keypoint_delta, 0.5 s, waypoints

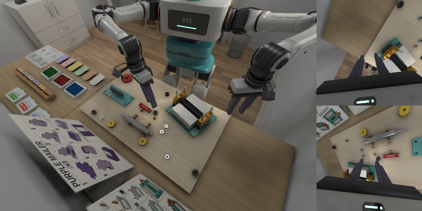R -58 525 403, 23 94 -24, -46 32 83, 45. L 293 515 337, 0 100 0, -100 0 -5, 40. Base. Camera 681, -4 81 59, 100 5 0

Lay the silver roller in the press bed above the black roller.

R459524467451517504530495524 L500500500 B500500500
